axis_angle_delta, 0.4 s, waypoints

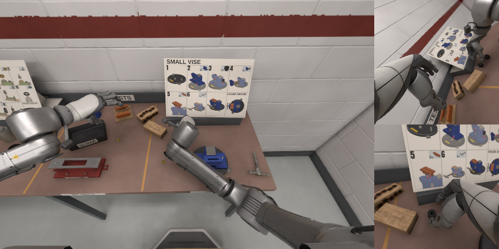R 617 46 58, 29 44 -85, 85 -53 1, 31, tips 13 18 134, 16 84 135, 6 47 80, -11 44 72. L 562 298 224, 55 -13 -83, -57 67 -48, 84, tips 10 -1 134, 25 -101 136, 6 -101 136, -12 -102 131. Base. Camera 131 2 660, 65 -1 -76, -1 -100 0

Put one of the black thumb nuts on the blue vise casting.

right position: 0.3 0.5 -2.1; rotation: -0.53 -0.54 0.65 0.2; gripper: 2.3; thumb: 0.1 0.5 0.0; index: 0.0 -0.6 0.0; middle: 0.0 0.0 0.0; ring: 0.0 0.0 0.0
left position: 0.0 0.0 0.0; gripper: 8.4; thumb: 0.0 0.0 0.0; index: 0.0 0.0 0.0; middle: 0.0 0.0 0.0; ring: 0.0 0.0 0.0
